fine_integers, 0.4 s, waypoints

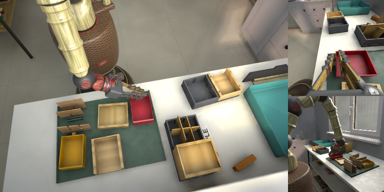R 565 44 70, 31 70 -64, 91 -41 0, 18. Camera 939 -173 853, -40 25 -88, 55 84 -1
56463,4404,7025,-20864,-13539,-9747,1799

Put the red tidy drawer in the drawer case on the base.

56676,4912,4593,-20891,-13517,-9773,1800
